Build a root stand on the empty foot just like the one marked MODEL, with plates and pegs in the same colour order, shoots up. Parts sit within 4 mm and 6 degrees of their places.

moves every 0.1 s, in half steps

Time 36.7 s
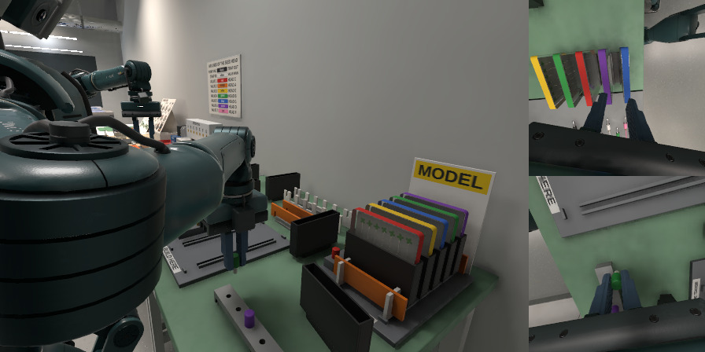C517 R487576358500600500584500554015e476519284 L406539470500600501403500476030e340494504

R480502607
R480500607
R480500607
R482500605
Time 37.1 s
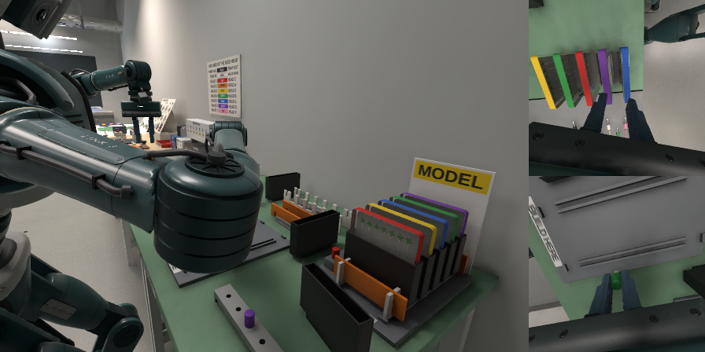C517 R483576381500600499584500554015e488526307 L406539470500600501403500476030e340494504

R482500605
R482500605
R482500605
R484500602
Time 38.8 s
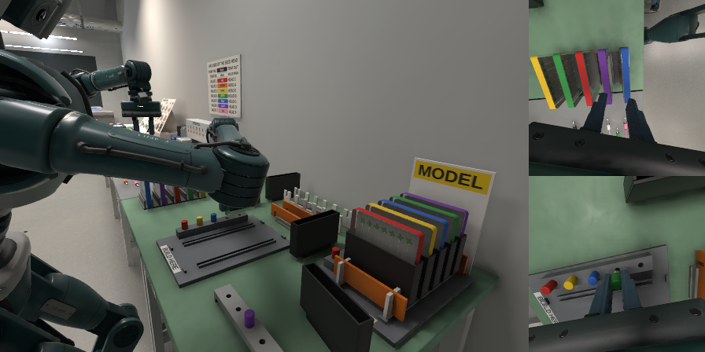C517 R476577422501600500584499554015e490531349 L406539470500600500403500476030e340494504

R502510501
R502510501
R500508500
R500510500
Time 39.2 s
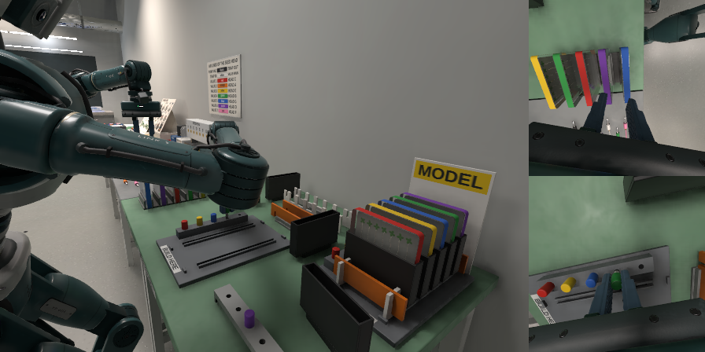C517 R476579422501600500584499554015e490531348 L406539470500600500403500476030e340494504

R500510500
R500506500
hold
hold
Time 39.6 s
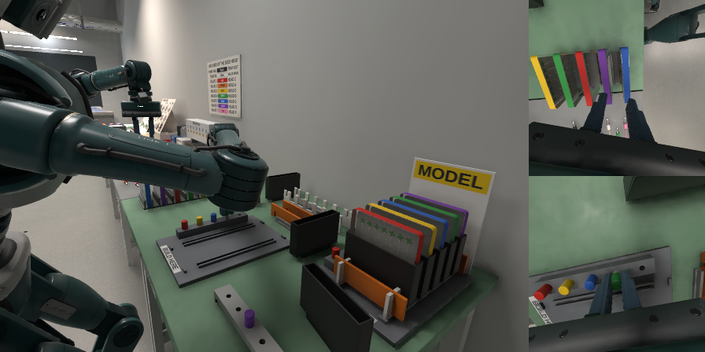C517 R476581422501600500584499554015e490532348 L406539470500600500403500476030e340494504

R500512500
R500522500500500500515
R500518500500500500514
hold
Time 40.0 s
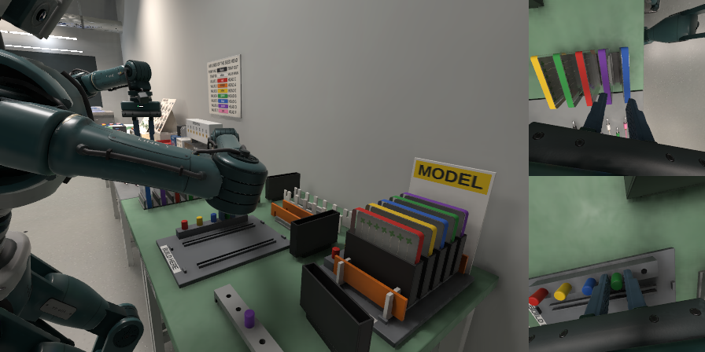C517 R476584422501600500584499554027e489533348 L406539470500600500403500476030e340494504

hold
R500498500
R500484500
R500466500
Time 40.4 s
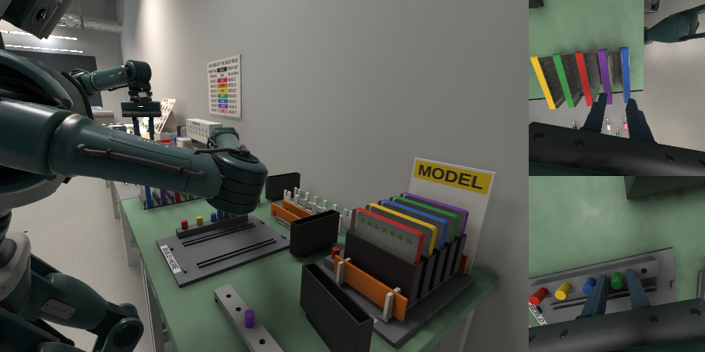C517 R476583422501600500584499554029e489533348 L406539470500600500403500476030e340494504

R500456500
R501458494
R508470467
R514484438
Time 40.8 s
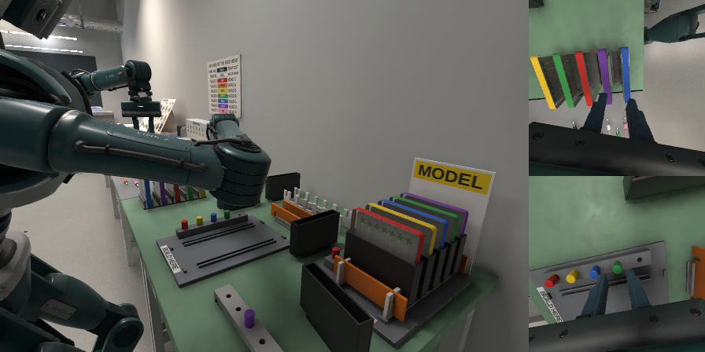C517 R477574419501600500584499554029e491529346 L406539470500600500403500476030e340494504

R518494415
R521500403500500500508
R521502398
R522502397
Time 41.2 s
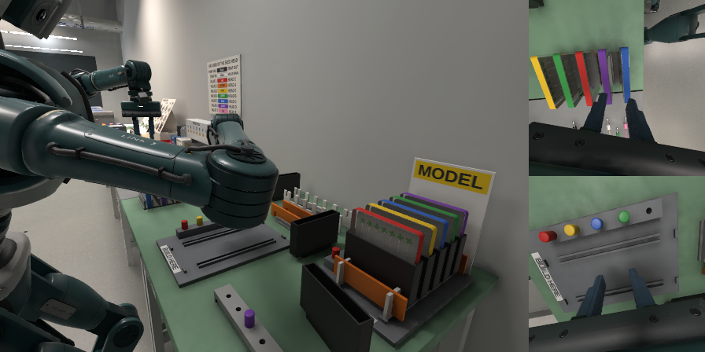C517 R481574399501600500584499554037e492528325 L406539470500600500403500476030e339494504

R521502398
R521502398
R522502397
R521500398
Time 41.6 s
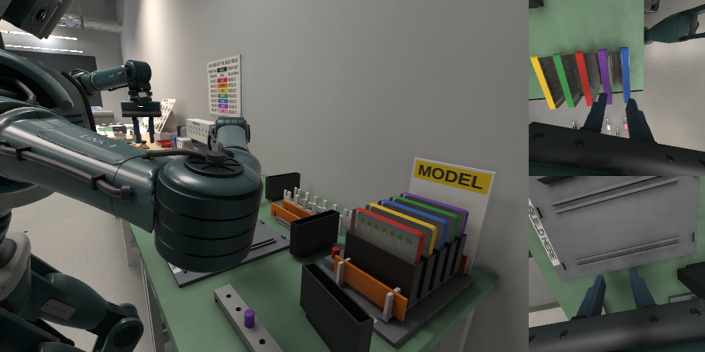C517 R485574376501600501584499554037e486525301 L406539470500600500403500476030e339494504

R521500398
R521502398
R521502398
R521500398
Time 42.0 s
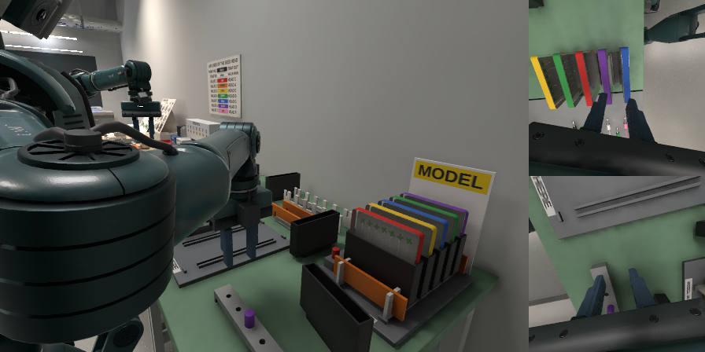C517 R490574354501600501584499554037e473518280 L406539470500600500403500476030e339494504

R522502401
R519504409
R514508429
R511512451497500501500
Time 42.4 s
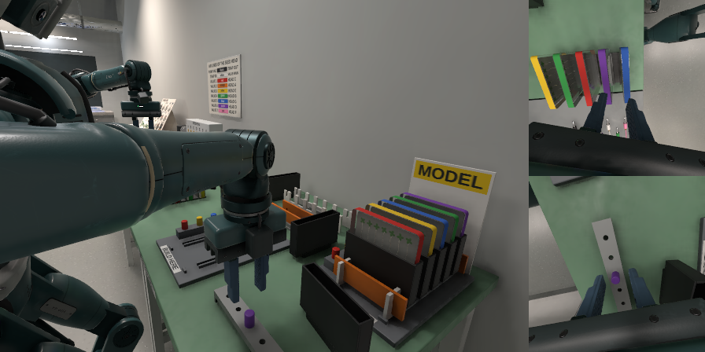C517 R494575335500600501584499554037e460510268 L406539470500600500403500476030e339494504

R505508475
hold
R500500500500500500500
hold
R500504500
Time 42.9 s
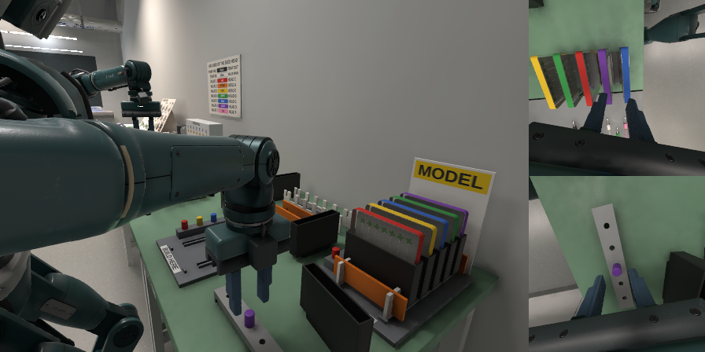C517 R494576332500600500584500554037e458509267 L406539470500600500403500476030e340494504

R500518500
R500534500
R500538500
R498534499500500500492
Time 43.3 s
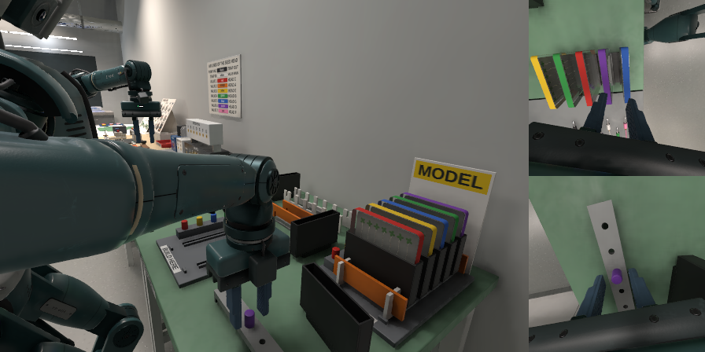C517 R494583332500600500584500554036e459510268 L406539470500600500403500476030e340494504

R500522500
R500512500
hold
hold
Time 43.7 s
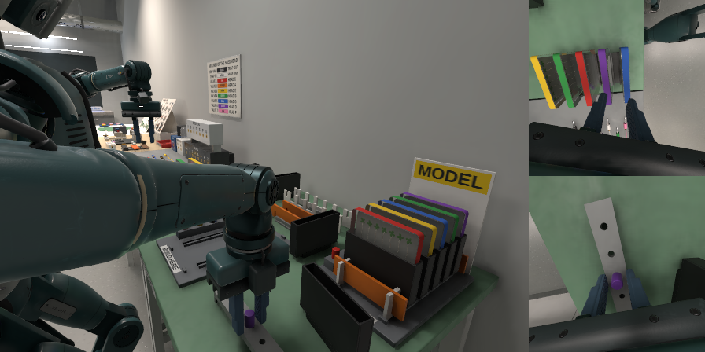C517 R494585332500600500584500554029e460510268 L406539470500600500403500476030e340494504

R500500500500500500472
hold
hold
hold
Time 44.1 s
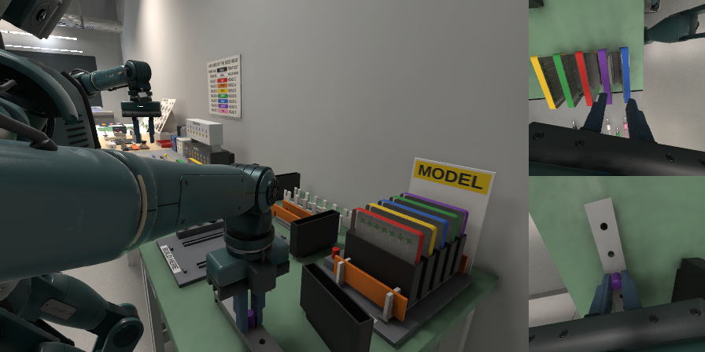C517 R494585332500600500584500554015e460510268 L406539470500600500403500476030e340494504

R500498500
R500484500
R500468500
R500460500
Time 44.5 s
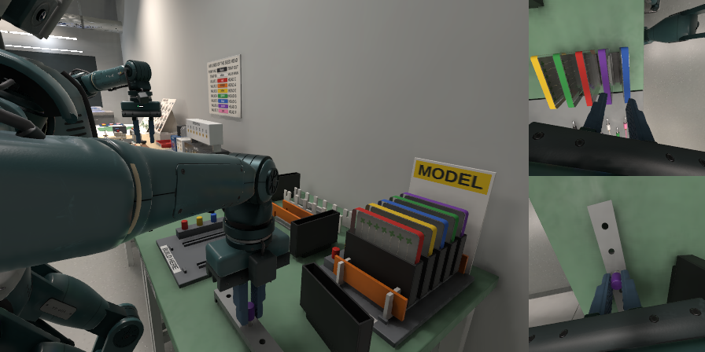C517 R494581332500600500584500554015e459509268 L406539470500600500403500476030e340494504

R498462508
R496474537
R494488569
R492496591
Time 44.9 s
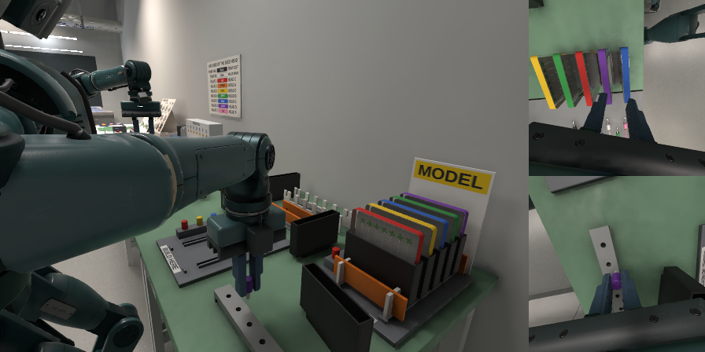C517 R493576342500600499584500554015e464512271 L406539470500600500403500476030e340494504

R490498603e573540569
R489500608e573534581
R488500609e568534589
R487500608
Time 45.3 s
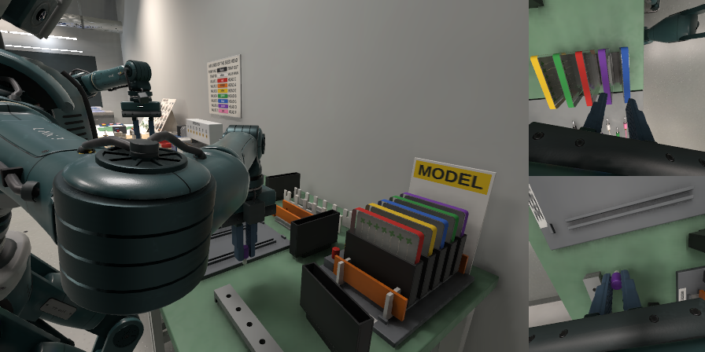C517 R491576365500600499584500554015e480521289 L406539470500600500403500476030e340494504

R488498607503500499500
R488500607
R489500608
R488500609
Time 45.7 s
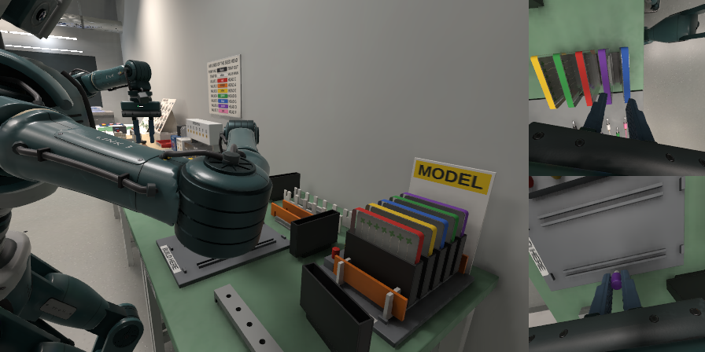C517 R489576389500600500584500554015e489527311 L406539470500600501403500476030e340494504

R488500607
R488500607
R488500607
R487502604
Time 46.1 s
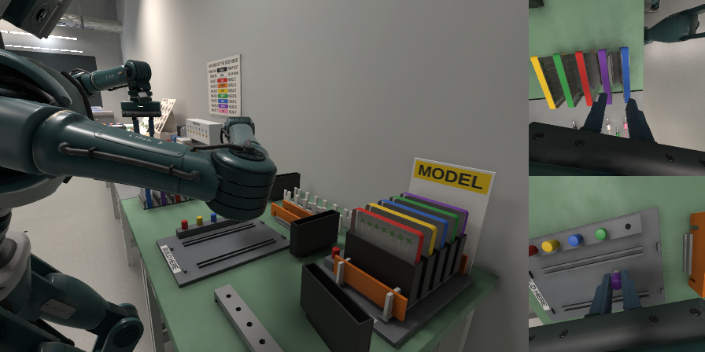C517 R486576412501600499584500554015e492529335 L406539470500600501403500476030e340494504

R489504596
R493508575
R495512551
R497508524
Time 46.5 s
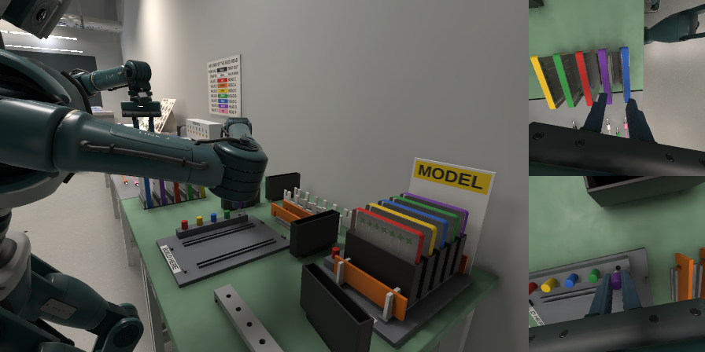C517 R484578427501600500584499554015e489529352 L406539470500600501403500476030e340494504

hold
hold
hold
R502506501
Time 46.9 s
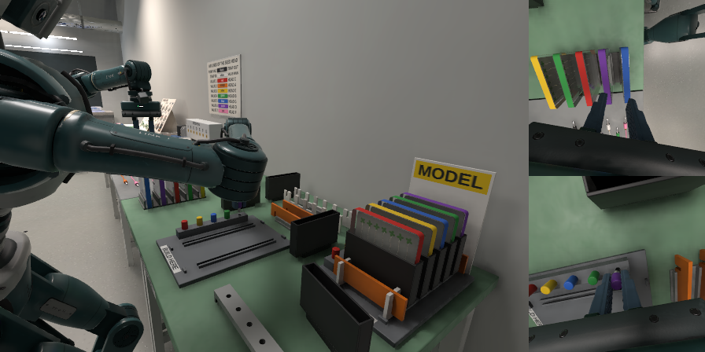C517 R484578427501600500584499554015e489530352 L406539470500600500403500476030e340494504

R502510501
R502510501
R500508500
R500508500
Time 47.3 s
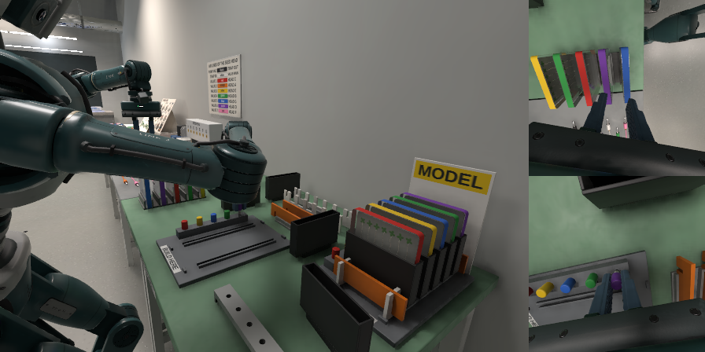C517 R485580427501600500584499554015e489530352 L406539470500600500403500476030e340494504

R500510500
hold
hold
hold
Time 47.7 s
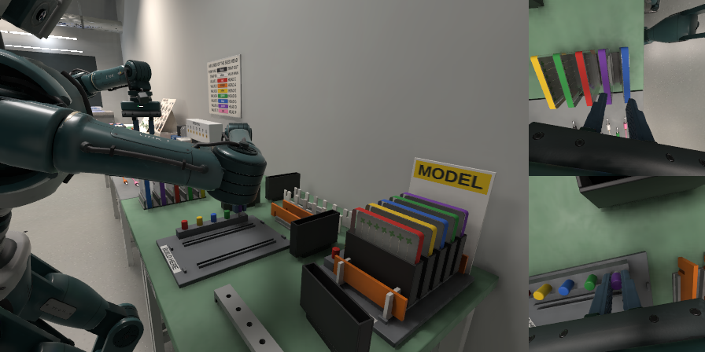C517 R485581427501600500584499554015e489531352 L406539470500600500403500476030e340494504

R501512498
R501524498500500500514
R500518500
R500506500
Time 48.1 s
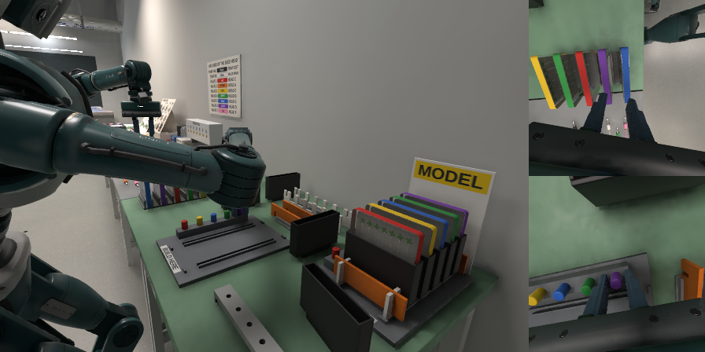C517 R485584427502600500584498554028e489532352 L406539470500600500403500476030e340494504

hold
R498500499
R498488499
R500470500
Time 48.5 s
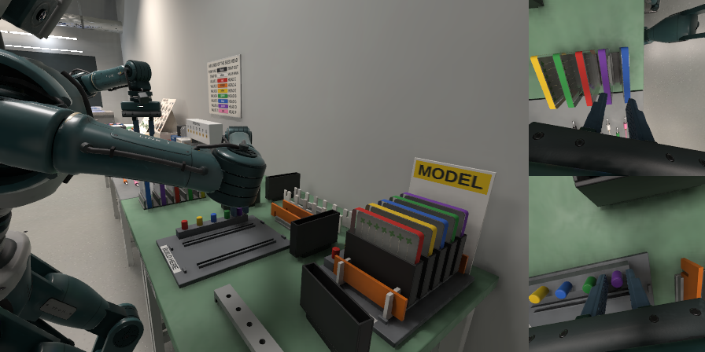C517 R485582427501600500584499554029e489532352 L406539470500600500403500476030e340494504

R500460500
R502460501
R518464506
R535468512
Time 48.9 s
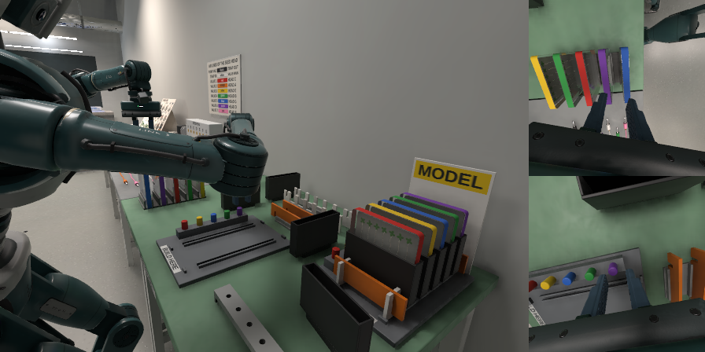C517 R487574428502600500584499554029e490528353 L406539470500600500403500476030e339494504

R556472519
R573476525
R578478525
R572482524500500500500
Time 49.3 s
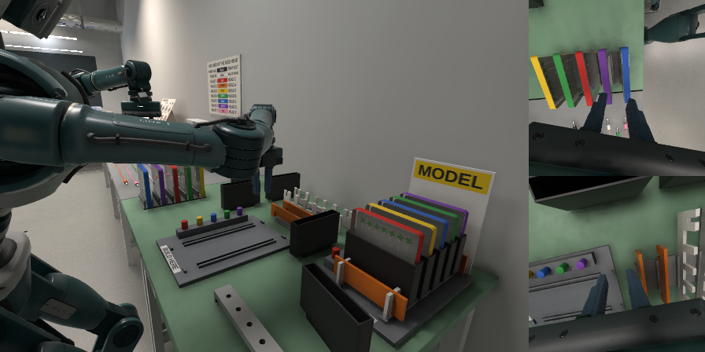C517 R503568433501600500584499554029e489522359 L406539470500600501403500476030e340494504

R556492519
R538502514
R522504506
hold
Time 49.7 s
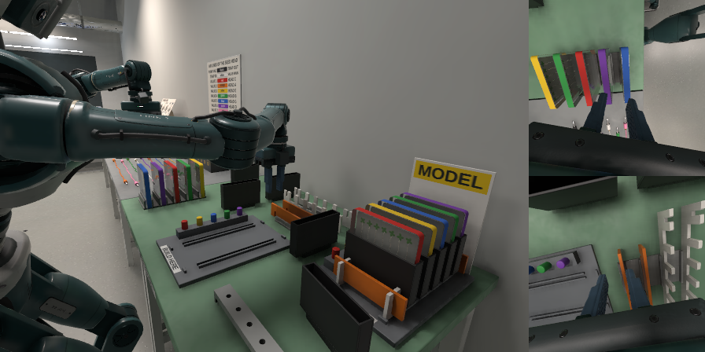C517 R510568435501600500584499554029e487520364 L406539470500600500403500476030e340494504

hold
hold
B504499500
B515495500
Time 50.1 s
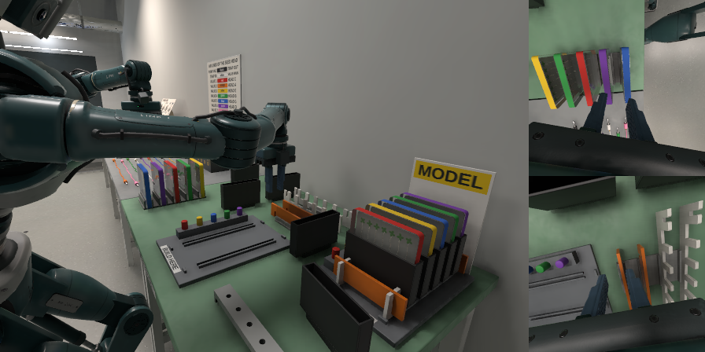C517 R511567436502600500584498554029e488520364 L407539470500600501403500476030e340494504

B530489500
B542485500
L506502501499500502500 B546484500
L502500501 B540486500
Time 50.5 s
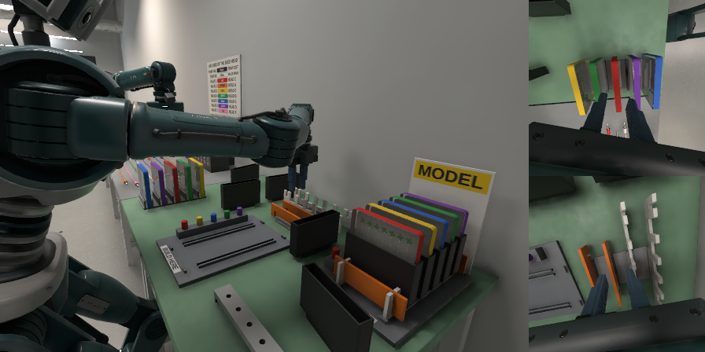C517 R530568440502600500584499554029e504520368 L426539475500600500403500476030e357494508

B528490500
hold
hold
hold
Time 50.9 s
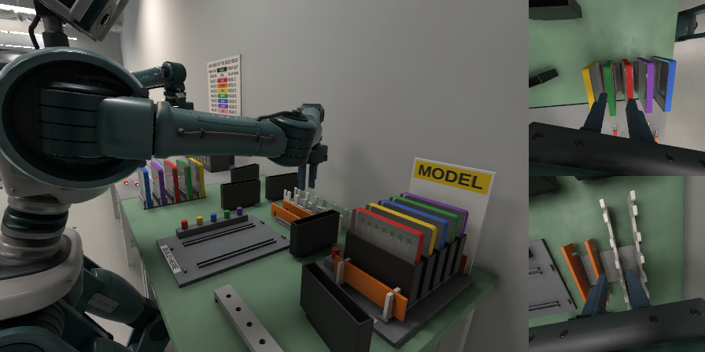C517 R535568441502600500584499554029e512520370 L431539476500600500403500476030e365494510

hold
hold
hold
hold
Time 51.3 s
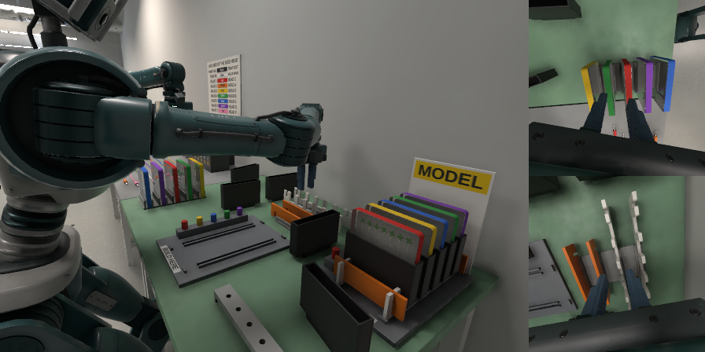C517 R535568441502600500584499554029e511520370 L430539476500600500403500476030e364494509

hold
R501524503
R502546504
R504560505
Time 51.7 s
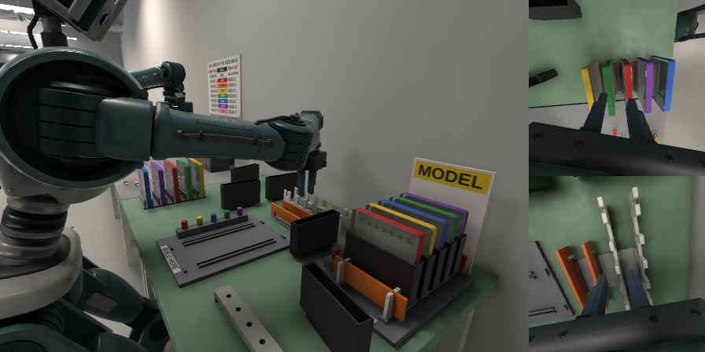C517 R535574441502600500584499554029e511522370 L431539476500600500403500476030e364494509

R502560504
R501554503
R500544500501500498490
R500528500
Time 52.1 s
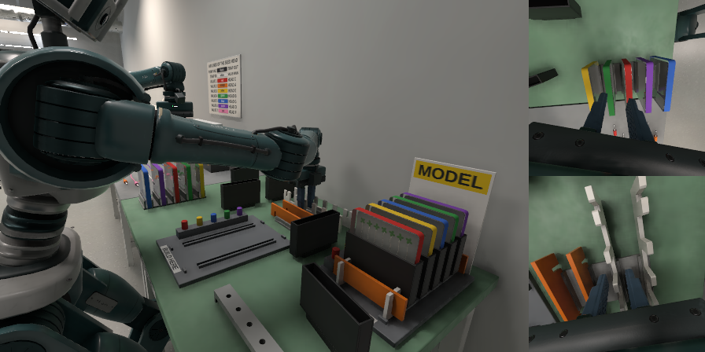C517 R535585442502600500584498554022e509527371 L431539476500600500403500476030e364494509

R501514498
hold
hold
R500500500500500500482
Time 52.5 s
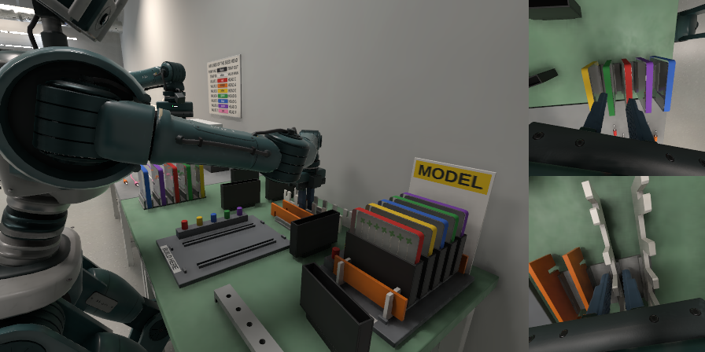C517 R536586442502600500584498554014e509528371 L431539476500600500403500476030e364494509

hold
hold
hold
R500498500
R500486500
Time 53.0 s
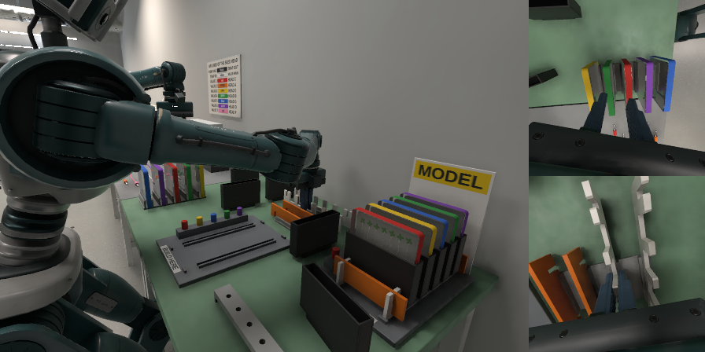C517 R536586442502600500584498554006e509528371 L431539476500600500403500476030e364494509

R500472500
R500464500
R502460501
R500450500
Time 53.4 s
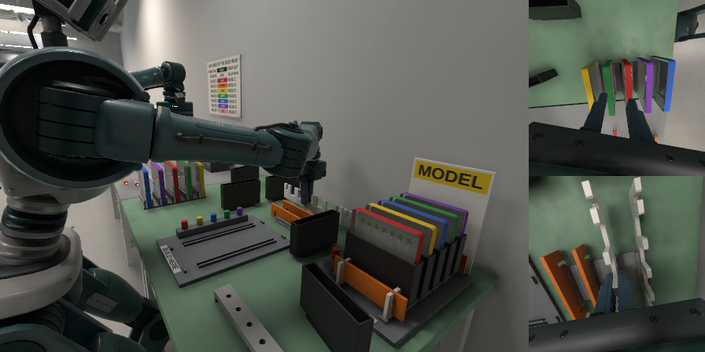C517 R536579442502600500584498554006e510525370 L431539476500600500403500476030e364494509

R497434501
R496416495497506501500
R491408488498512499500
R480428474501522498500
